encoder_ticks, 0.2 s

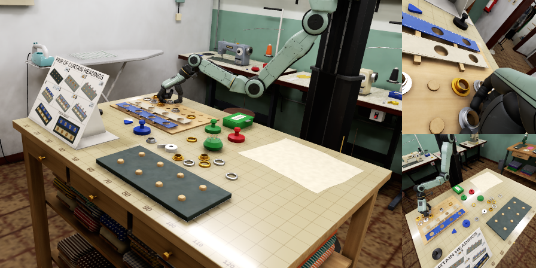R joints 49 29 82 16 -77 -26, 571 -451 6, 0 0 -100, 93 -37 0, 22, tips 22 27 129, 23 84 130, 8 52 88, -13 48 79. Torso joints 652. Base. Camera 1356 1239 595, -47 -80 -37, -87 48 7
2604,2376,2982,2235,1168,1751,22,22,27,129,23,84,130,8,52,88,-13,48,79,652,0,0,2048

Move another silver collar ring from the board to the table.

2603,2378,2988,2233,1159,1754,6,22,31,127,23,80,129,8,52,84,-13,48,76,652,0,0,2048
